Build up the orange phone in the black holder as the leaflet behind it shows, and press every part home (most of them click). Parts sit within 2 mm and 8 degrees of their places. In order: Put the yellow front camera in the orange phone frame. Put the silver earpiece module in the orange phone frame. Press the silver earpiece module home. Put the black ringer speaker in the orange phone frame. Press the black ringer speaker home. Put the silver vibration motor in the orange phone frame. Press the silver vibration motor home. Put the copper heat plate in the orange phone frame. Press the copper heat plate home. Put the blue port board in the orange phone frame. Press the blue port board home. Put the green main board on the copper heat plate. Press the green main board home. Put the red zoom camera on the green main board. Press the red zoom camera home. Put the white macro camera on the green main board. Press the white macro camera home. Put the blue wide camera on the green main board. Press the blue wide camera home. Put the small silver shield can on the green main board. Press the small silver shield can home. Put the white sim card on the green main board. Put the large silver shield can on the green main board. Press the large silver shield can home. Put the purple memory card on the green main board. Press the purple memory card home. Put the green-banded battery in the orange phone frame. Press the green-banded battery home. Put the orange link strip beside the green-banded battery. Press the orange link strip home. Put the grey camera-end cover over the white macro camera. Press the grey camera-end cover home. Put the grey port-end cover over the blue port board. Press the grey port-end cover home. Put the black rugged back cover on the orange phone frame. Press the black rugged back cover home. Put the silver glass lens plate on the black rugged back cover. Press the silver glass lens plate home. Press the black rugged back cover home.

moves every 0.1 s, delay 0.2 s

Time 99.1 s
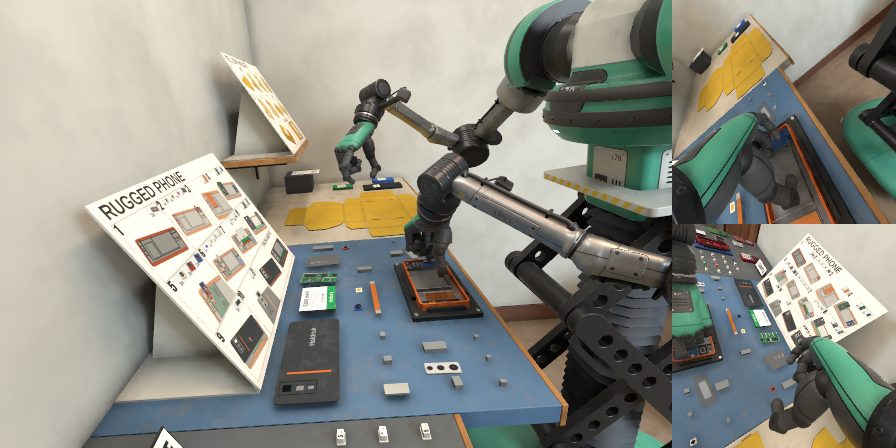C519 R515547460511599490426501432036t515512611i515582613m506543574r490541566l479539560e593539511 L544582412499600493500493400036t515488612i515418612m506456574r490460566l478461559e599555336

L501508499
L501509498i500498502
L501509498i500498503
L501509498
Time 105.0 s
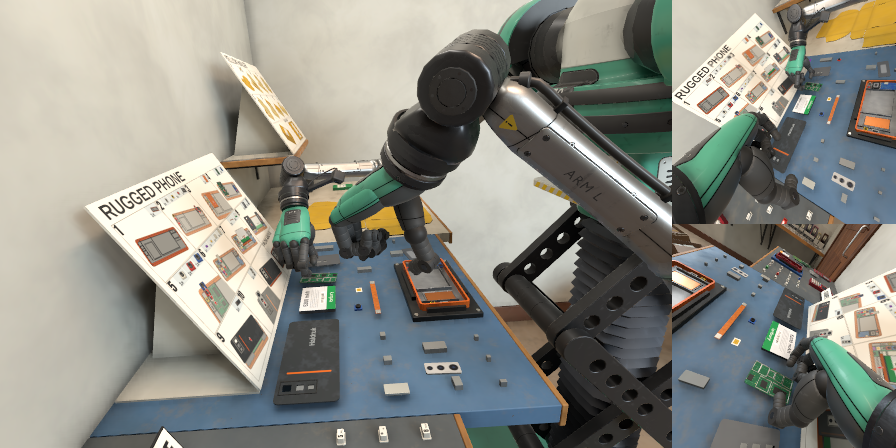C519 R483583420515599494489495401025t516519606i516575607m506543574r490540566l478539560e555536469 L513546346511599512575500434036t515488612i515418613m506456574r490460566l478461559e589549306

R505508500
R503508500
R501506500
R500504500
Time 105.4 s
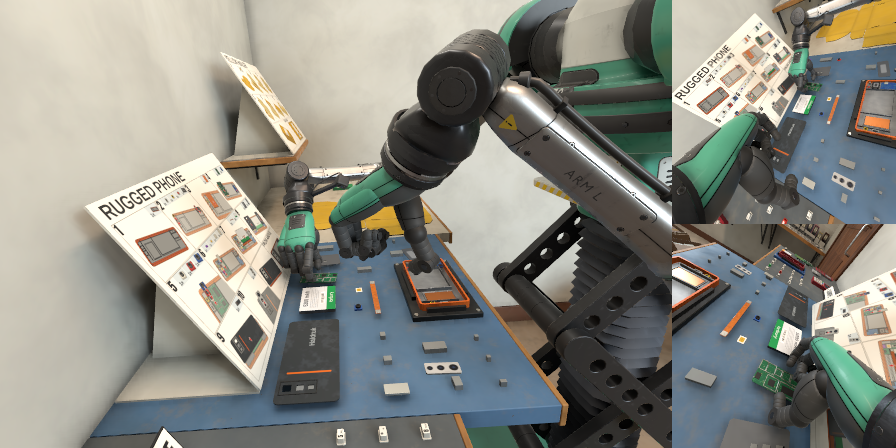C519 R485587420515599494489496401025t516519606i516575607m506543574r490540566l478539560e557538470 L513546347511599512575500434036t515488612i515418613m506456574r490460566l478461559e589549306

hold
hold
R501499500
hold
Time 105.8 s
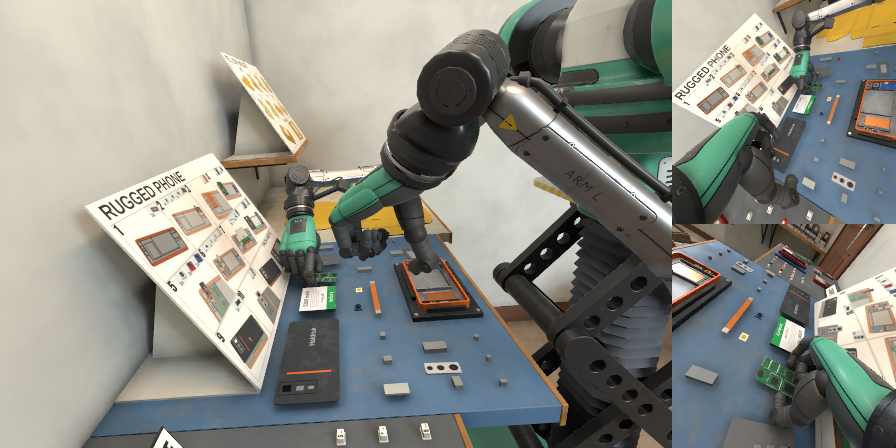C519 R485588420515599494489496401025t516519606i516575607m506543574r490540566l478539560e557538469 L513546347511599512575500434036t515488612i515418613m506456574r490460566l478461559e589549306

hold
Rt500503500i500497500
Rt500505500i500495500
hold
Ri500496500
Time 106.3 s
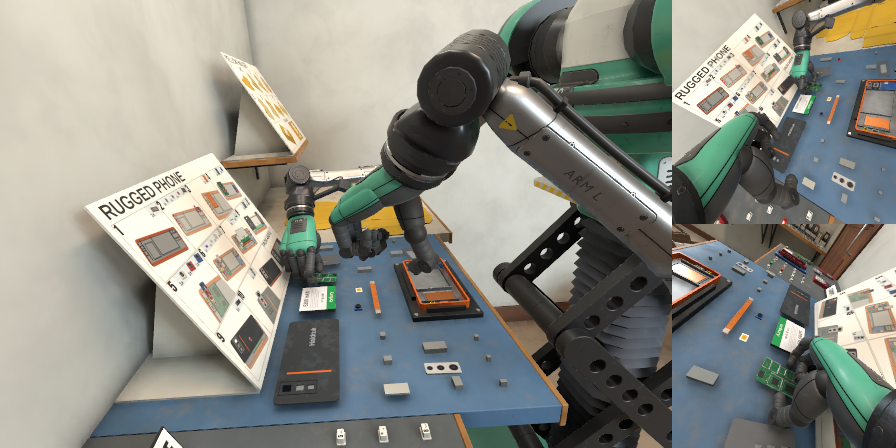C519 R486588420515599494489496401023t517520606i516573608m506543574r490540566l478539560e557538470 L513546347511599512575500434036t515488612i515418613m506456574r490460566l478461559e589549306

Rt500499499i500498499l500500499
Rt500500499i501497498m500500497r500500498l501500497
R500500500t500501499r500500497
R500497500t500504499i500497499m500500497l501500497
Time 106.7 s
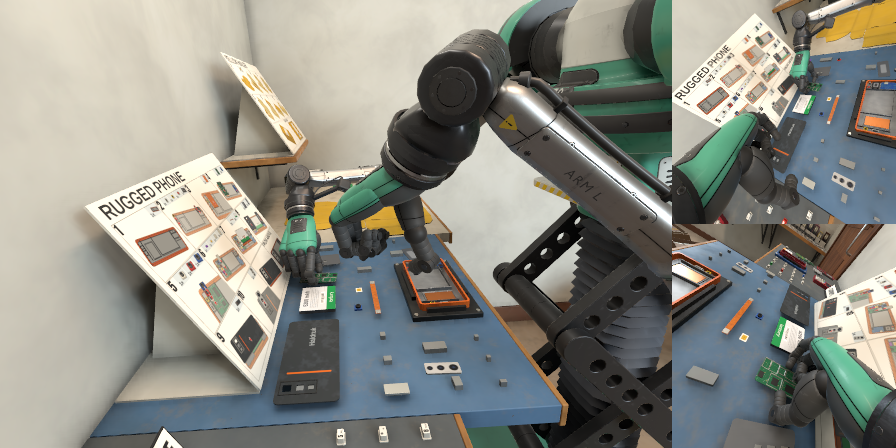C519 R486588420515599494489496401022t517520606i517571607m506543573r490540565l479539559e557538470 L513546347511599512575500434036t515488612i515418613m506456574r490460566l478461559e589549306

R500495500m500500497r500500497l500500497
R500492500m500500497r500500497
R500490500t500502500i501495499m500500497l500501498
R500488500r499501498
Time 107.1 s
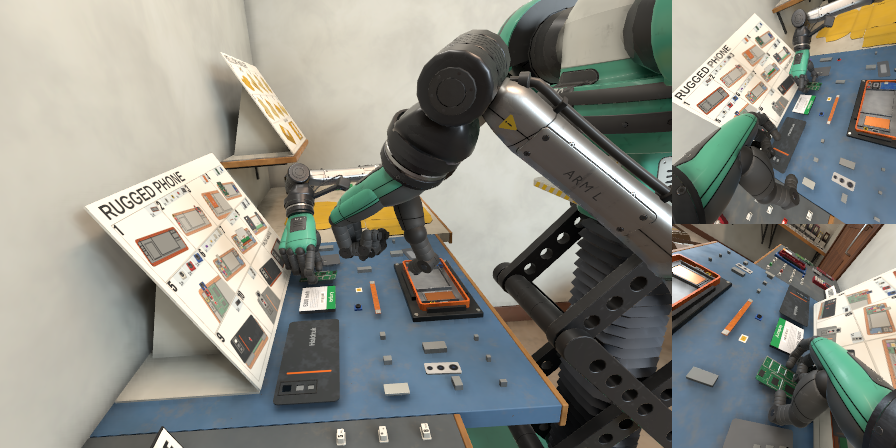C519 R486586420515599494489496401021t517522606i517571608m506543569r491540561l479539555e557538470 L513546347511599512575500434036t515488612i515418613m506456574r490460566l478461559e589549306

R500488500
R500492500
hold
hold
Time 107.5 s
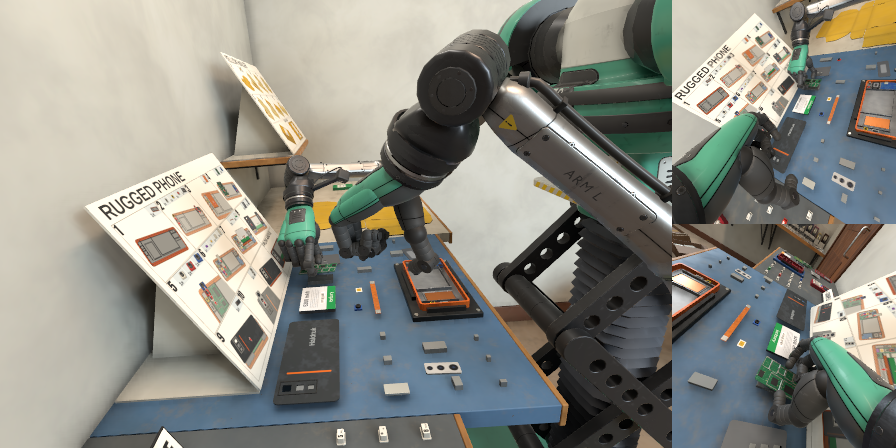C519 R486582420515599494489496401021t517521607i517571608m506543567r490541559l479540554e557538471 L513546347511599512575500434036t515488612i515418613m506456574r490460566l478461559e589549306

hold
R506494497500499500500
R512490493
R523491487500498501500
R532496482500498501500
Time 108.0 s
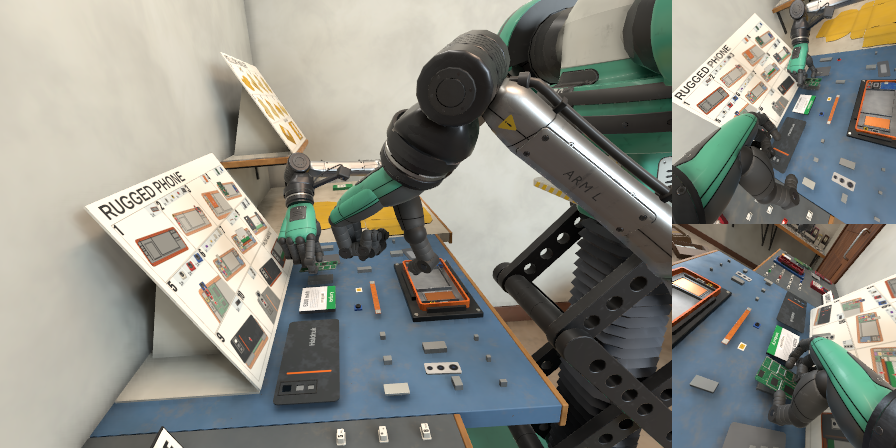C519 R488580419515599494490496401021t517521607i517571608m506543567r490541559l479540554e558538472 L513546347511599512575500434036t515488612i515418613m506456574r490460566l478461559e589549306

R542499477501497501500
R547500474501497501500
R550500473501496501500
R550500472500496501500
